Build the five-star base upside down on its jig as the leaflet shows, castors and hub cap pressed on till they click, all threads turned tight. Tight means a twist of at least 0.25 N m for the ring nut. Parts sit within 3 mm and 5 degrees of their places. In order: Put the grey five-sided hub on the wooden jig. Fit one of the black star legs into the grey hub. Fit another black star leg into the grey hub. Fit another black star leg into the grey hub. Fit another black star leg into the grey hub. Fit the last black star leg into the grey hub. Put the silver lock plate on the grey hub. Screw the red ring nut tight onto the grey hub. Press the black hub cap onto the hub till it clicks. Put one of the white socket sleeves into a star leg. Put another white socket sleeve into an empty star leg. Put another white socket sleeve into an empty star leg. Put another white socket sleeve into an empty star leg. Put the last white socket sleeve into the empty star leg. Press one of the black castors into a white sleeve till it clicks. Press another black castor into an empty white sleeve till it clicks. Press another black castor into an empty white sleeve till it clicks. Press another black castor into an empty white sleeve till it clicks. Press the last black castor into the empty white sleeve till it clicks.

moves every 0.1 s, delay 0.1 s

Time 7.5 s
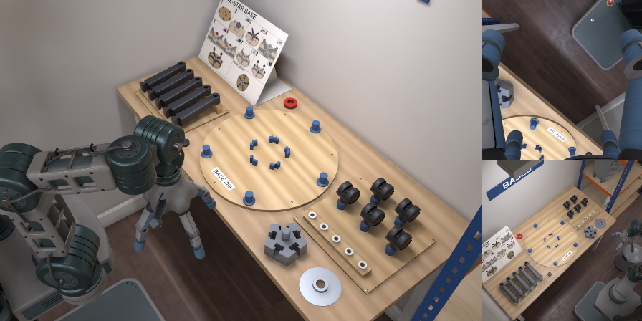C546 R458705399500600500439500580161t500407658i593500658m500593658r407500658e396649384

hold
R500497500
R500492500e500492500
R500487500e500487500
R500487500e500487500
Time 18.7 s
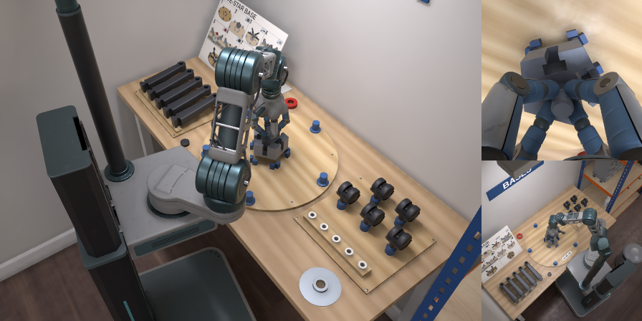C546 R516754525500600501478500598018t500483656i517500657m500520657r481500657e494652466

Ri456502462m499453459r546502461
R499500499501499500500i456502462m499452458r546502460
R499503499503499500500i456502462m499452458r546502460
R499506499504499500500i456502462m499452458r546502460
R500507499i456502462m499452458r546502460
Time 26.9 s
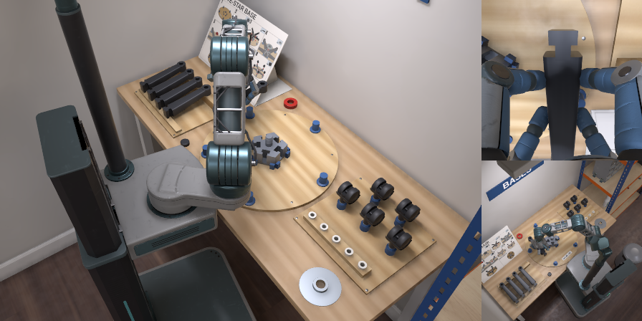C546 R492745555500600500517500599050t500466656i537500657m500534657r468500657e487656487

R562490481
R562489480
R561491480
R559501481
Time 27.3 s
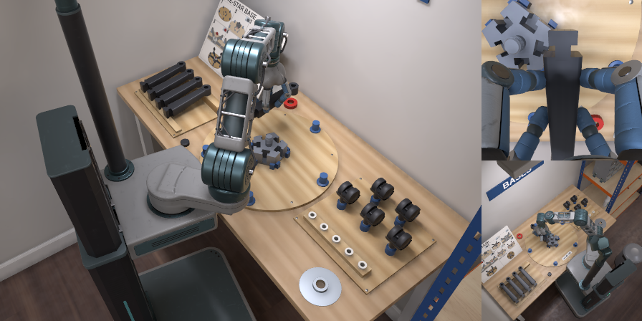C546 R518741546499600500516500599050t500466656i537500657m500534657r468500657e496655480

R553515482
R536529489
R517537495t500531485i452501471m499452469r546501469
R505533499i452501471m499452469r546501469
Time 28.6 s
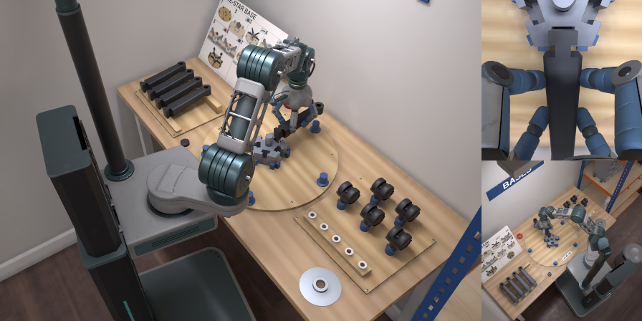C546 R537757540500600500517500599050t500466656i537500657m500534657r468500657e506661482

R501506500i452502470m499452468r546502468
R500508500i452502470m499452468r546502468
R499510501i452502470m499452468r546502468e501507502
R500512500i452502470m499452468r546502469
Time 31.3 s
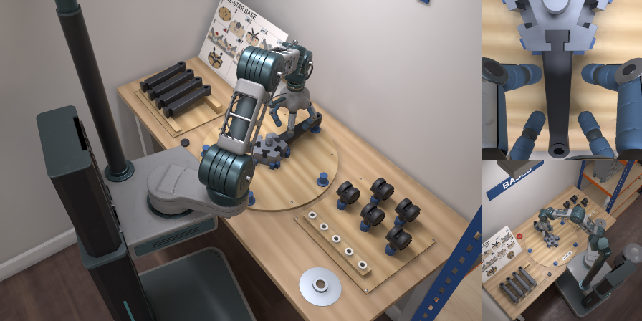C546 R534758541500600501517499599069t500456657i544500658m500544657r457500657e505661482

R444486524
R441493524
R440499524e479502515
R440503525
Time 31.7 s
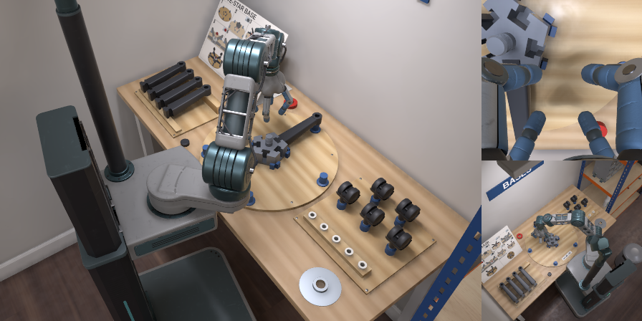C546 R512751550500600500517500599069t500456657i544500658m500544657r457500657e496657486

R440504525
R440505525
R441505525
R441505525
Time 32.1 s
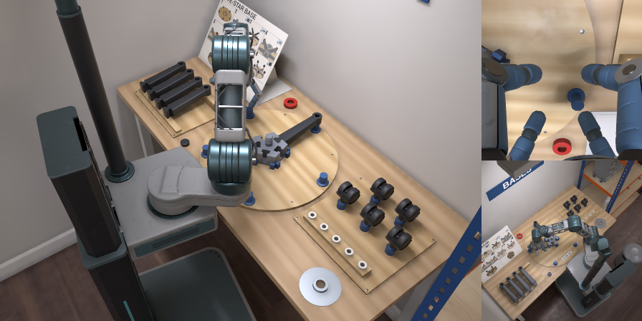C546 R487752561501600500517500599069t500456657i544500658m500544657r457500657e487659494

R440505525
R440505525
R441507525
R443508524
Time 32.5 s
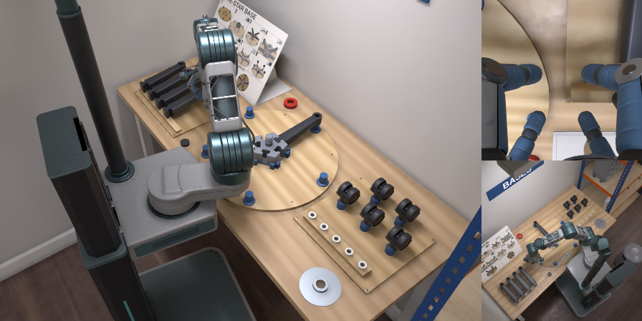C546 R462754572501600500517500599069t500456657i544500658m500544657r457500657e476663506

R449508521
R458508517
R471508512
R483508507
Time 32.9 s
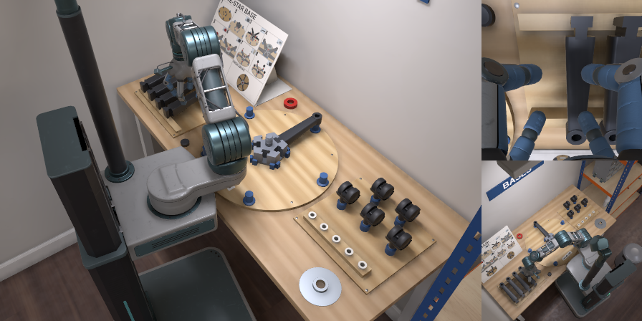C546 R440758581501600500517500599069t500456657i544500658m500544657r457500657e465668518

R493505503
hold
R500500500
hold
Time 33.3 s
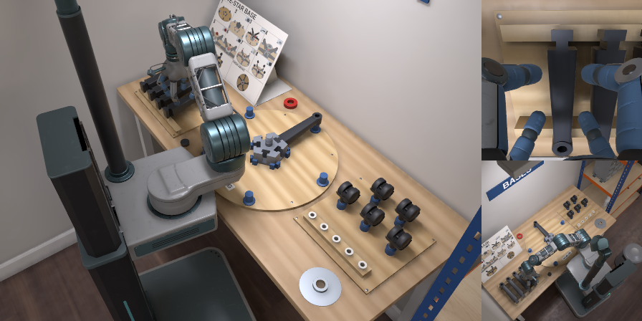C546 R436760583500600500517500599069t500456657i544500658m500544657r457500657e462670520

hold
hold
R501506500
R501512501
R501517501
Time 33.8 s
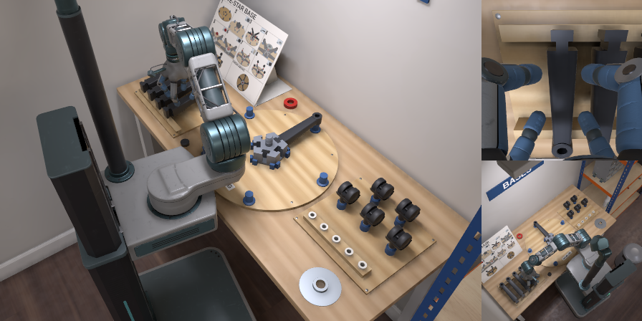C546 R436762583500600500517500599069t500456657i544500658m500544657r457500657e462670521

R501518501
R500516500
R500513500
R500507500
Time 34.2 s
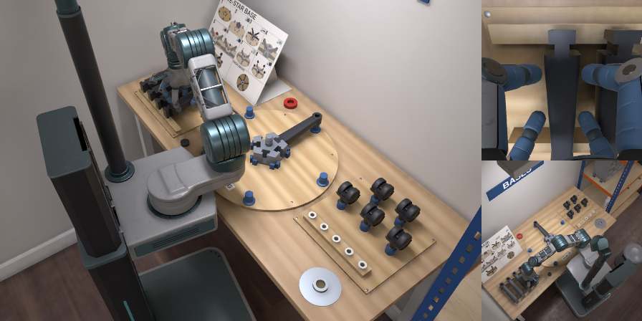C546 R436769583500600500517500599069t500456657i544500658m500544657r457500657e462673523

hold
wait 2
Rt500504500i495500500m500496500r504500500
hold
Rt500504500i495500500r504500500
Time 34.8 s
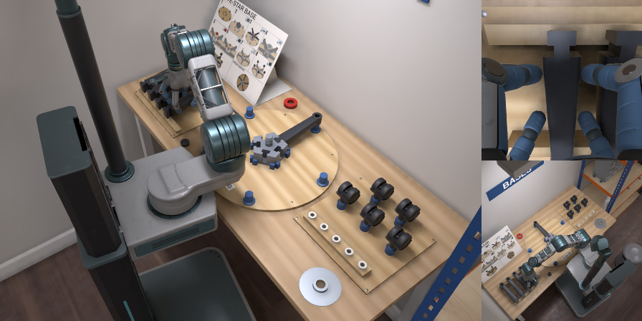C546 R436770583500600500517500599067t500457657i543500658m500543657r458500657e462674523

Rt500504501i495500500m500496501r504500501
Rt500504501i499500500m500496501r504500501
Rt500499500m500496500r505500500
Rm500495500r506500500
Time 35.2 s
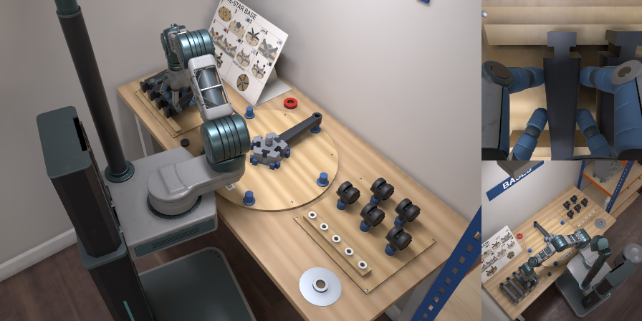C546 R436770583500600500517500599058t500461658i540500658m500538658r463500658e462674523

Rm500500499r503500499
Rt500516495i479500493m500480493r520500492
Rt500529489i460500481m500462481r538500480
R500498500t500536482i449500468m500450468r550500467
R500491500
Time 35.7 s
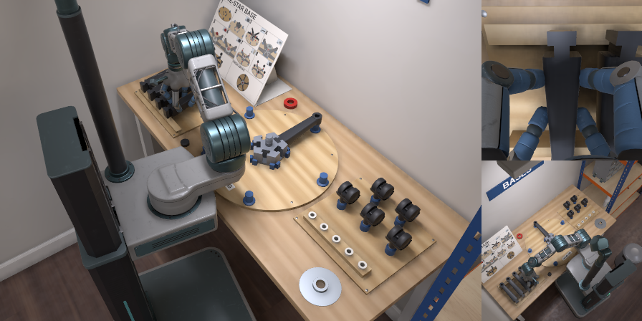C546 R436770583500600500517500599052t500464657i537500657m500535657r467500657e462674523

R500481499r548500467
R503468497500504500500
R510460493500508500500
R527466481500512500500
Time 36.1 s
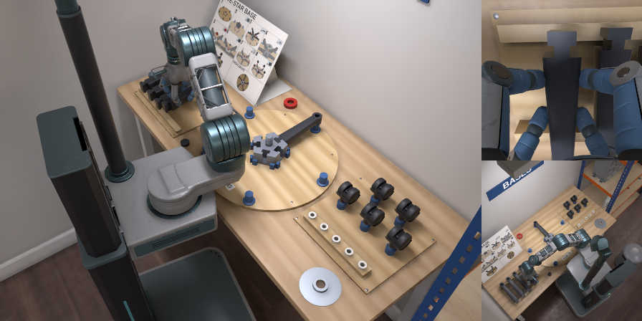C546 R437761582500600500520500598051t500465656i536500657m500534657r468500657e463670521

R544477468500515500500e527484460
R553484461500517500500e530486454
R554486460500518500500
R552488461499518500500
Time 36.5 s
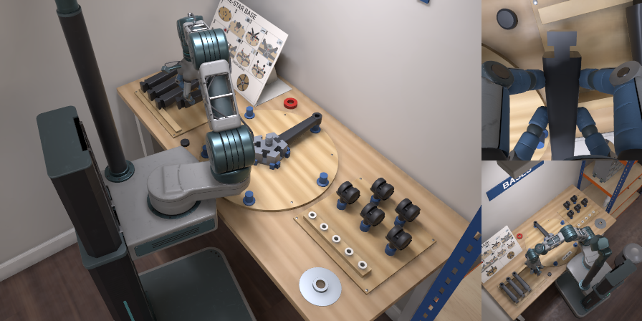C546 R455751569500600501542499591050t500465656i536500657m500534657r468500657e473663506

R553488461499519500500
R554488461499519500500
R554488461499518500500
R554488461499518500500
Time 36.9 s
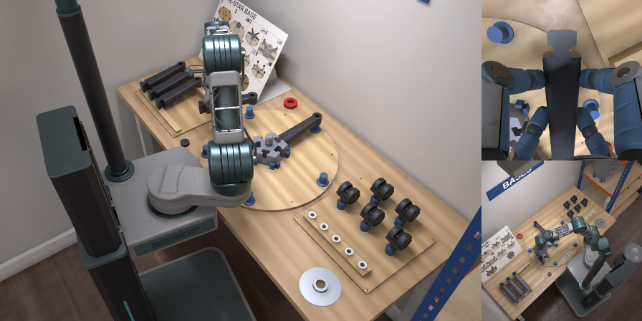C546 R477746553500600500565500576050t500465656i536500657m500534657r468500657e482655487

R554488461500519499500
R553488461500519499500
R553488461499518500500
R553488461499518500500
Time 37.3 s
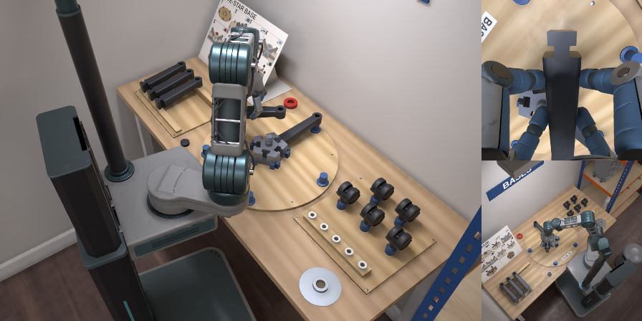C546 R500742536500600501583500556050t500465656i536500657m500534657r468500657e489650471

R554488461499519500500
R553488461500519499500t500533484i451501469m499452468r547501468
R553492462500518499500i451501469r547501468
R548507465499517499500i451501469r547501468
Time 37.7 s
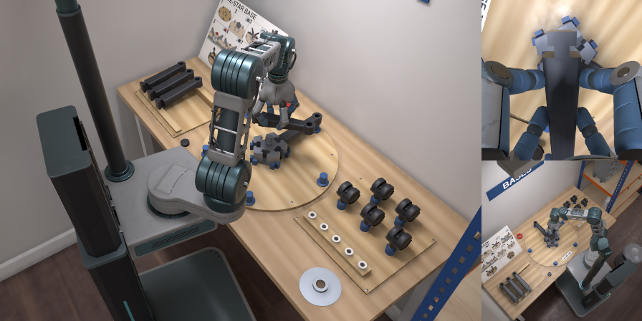C546 R522737519500600501595500531050t500465656i536500657m500534657r468500657e492648459

R541525471499515500500i451501469r547501468e514509496
R525539482499509500500i451502469r547502468
R510543492500503499500i451502469r547502468
R501535500i451502469r547502468
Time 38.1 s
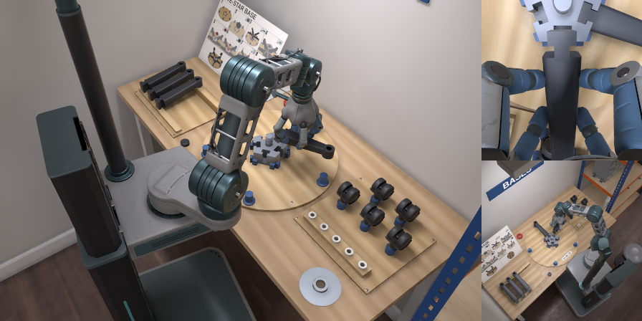C546 R537748508499600500599501514050t500465656i536500657m500534657r468500657e498651456

R499523502i451502469r547502468
R499510500i451502469r547502468
R499503500i451502469r547502468
Ri451502469m499452467r547502467
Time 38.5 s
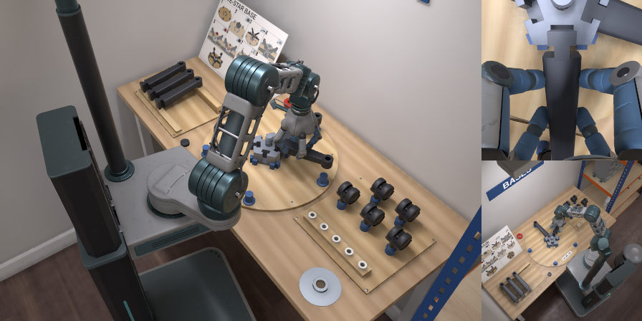C546 R537757509500600500599500514050t500465656i536500657m500534657r468500657e500654459

Ri451502469m499452467r547502467
Ri451502469r547502468
R499502500i451502469m499452468r547502468
R499505500501500500500i451502469m499452468r547502468
R500508500i451502469m499452468r547502468
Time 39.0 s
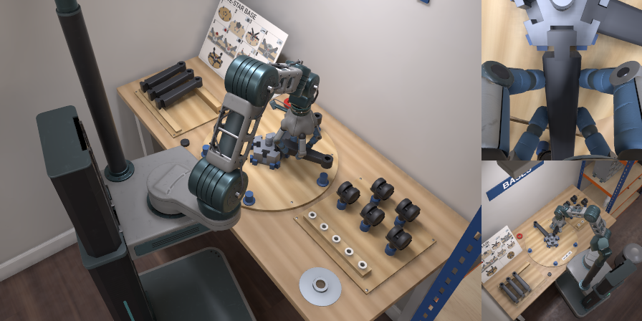C546 R537758509500600500599500514050t500465656i536500657m500534657r468500657e500654460

R500511500i451502469m499452468r547502468
R500515500i451502469m499452468r547502468
R500518500i451502469m499452468r547502468
R500518500i451503469m499452468r547502468
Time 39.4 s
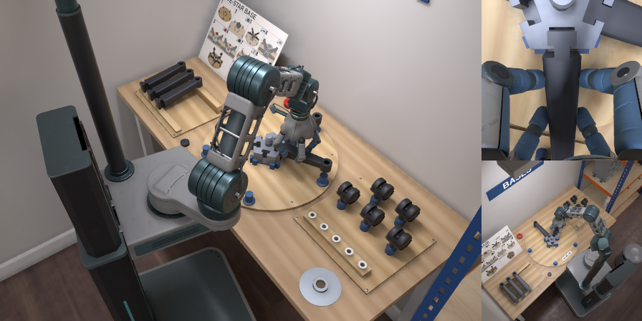C546 R537763509500600501599500514050t500465656i536500657m500534657r468500657e502655461

R500515500501500499500t500532484i451503469m499452467r547502468
R500509500i451503469m499452467r547503468
Ri451503469m499452467r547503468
Ri451503469m499452468r547503468
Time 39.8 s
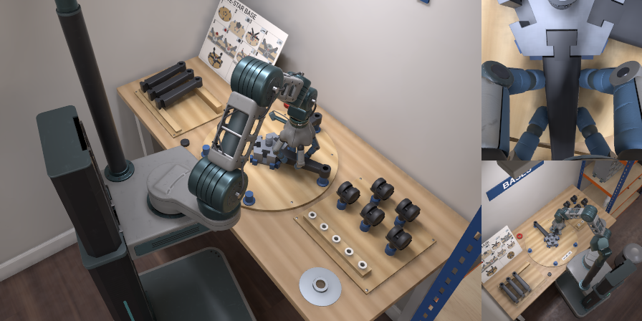C546 R537769509501600501599499514050t500465656i536500657m500534657r468500657e503657463

Ri451503469m499452468r547503468
Rt500525489i461502479m499461478r538502478
Rt500509497i486501495m500486495r514501495
Rt500499500i501500500m500501500r499500500
Rt500497500i503500500m500503500r497500500
Rt500496500i504500500m500504500r496500500
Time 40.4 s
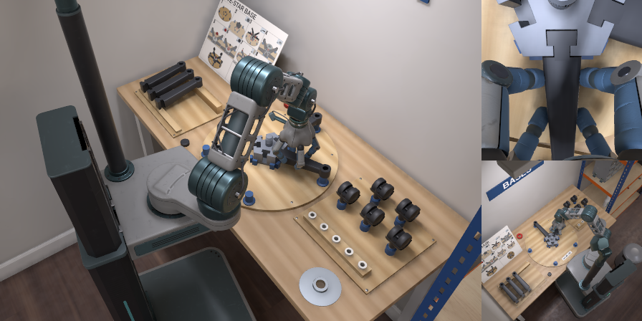C546 R537769509501600501599499514055t500463656i538500657m500536657r466500657e503657464

Rt500494500i505500500m500507500r490500500
Rt500493501i505500500m500507500r490500500
Rt500496501i503500500m500505500r493500500
R500499500t500500501i501500500m500501500r498500500
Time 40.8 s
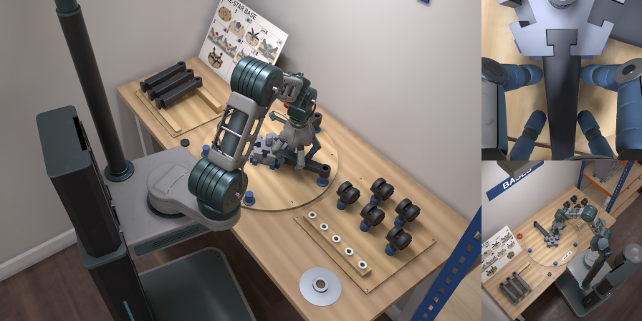C546 R537769509501600501599499514069t500456657i544500657m500543657r457500657e503657463

R500492500499500501500i499500500r501500500
R499482501498499501500
R493470505499492500500
R485463511500484500500
